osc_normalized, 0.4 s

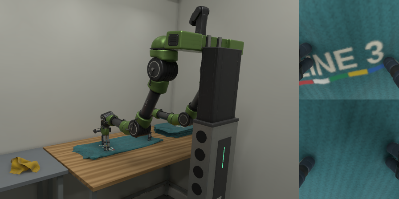R 650 -175 819, 0 0 -100, -94 -33 0, 102, tips 0 -59 146, 12 60 146, -12 60 146. L 650 186 821, 0 0 -100, 94 -34 0, 101, tips 0 59 146, 12 -59 146, -12 -59 146. Base. Camera -807 1124 1449, 72 -67 -16, -67 -74 5

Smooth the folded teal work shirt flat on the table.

[0.032, 0.002, -0.001, 0.000, 0.000, 0.000, -0.57, 0.000, 0.000, 0.000, 0.000, -0.011, -0.001, 0.000, -0.010, -0.002, 0.039, -0.003, -0.001, 0.000, 0.000, 0.000, -0.58, 0.000, 0.000, 0.000, 0.000, 0.011, -0.003, 0.000, 0.000, 0.000, 0.000, 0.000, 0.000]
